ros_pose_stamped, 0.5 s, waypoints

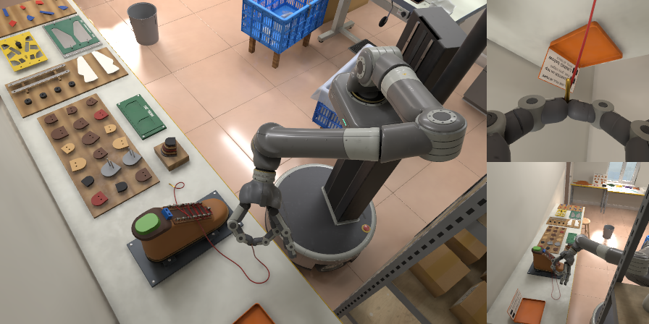R 559 437 225, 28 69 -66, -95 28 -11, 0, tips 0 -11 158, 30 104 171, 0 8 160, -30 105 171. Base. Camera 701 771 1128, -16 -55 -82, -98 21 5
pose: {position: {x: 0.5589, y: 0.4368, z: 0.2251}, orientation: {x: -0.565, y: 0.716, z: 0.205, w: 0.355}}
gripper: {position: 0.0000}
thumb: {thumb_x: 0.0000, thumb_y: -0.0114, thumb_z: 0.1577}
index: {index_x: 0.0303, index_y: 0.1040, index_z: 0.1712}
middle: {middle_x: 0.0000, middle_y: 0.0084, middle_z: 0.1596}
ring: {ring_x: -0.0303, ring_y: 0.1047, ring_z: 0.1711}
base: {forward: 0.0000, left: 0.0000, turn_left: 0.000}

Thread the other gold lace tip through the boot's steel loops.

pose: {position: {x: 0.6523, y: 0.3657, z: 0.2009}, orientation: {x: -0.774, y: 0.557, z: -0.021, w: 0.300}}
thumb: {thumb_x: 0.0000, thumb_y: -0.0095, thumb_z: 0.1568}
index: {index_x: 0.0303, index_y: 0.1034, index_z: 0.1719}
middle: {middle_x: 0.0000, middle_y: 0.0048, middle_z: 0.1577}
ring: {ring_x: -0.0303, ring_y: 0.1042, ring_z: 0.1713}
